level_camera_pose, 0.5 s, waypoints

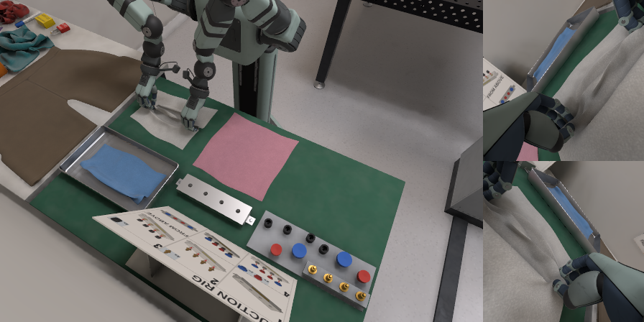R -338 790 734, 0 100 -2, -50 -1 -87, 0, tips 18 40 99, 21 50 105, 3 50 104, -11 47 102. L -182 792 640, -1 100 -3, 50 3 87, 0, tips 14 -35 100, 21 -46 103, 3 -48 102, -11 -52 102. Base. Camera 802, -1 85 52, 100 1 0
R416698434500600498450499413000t500500500i500500500m500500500r500500500 L455698410499600497550503587000t500500500i500500500m500500500r500500500 B500500500

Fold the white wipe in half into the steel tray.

R416698434500600499450500413000t495494504i496492498m500496500r500496500 L455699410499600497550503587000t501489497i496514497m501509500r500510500
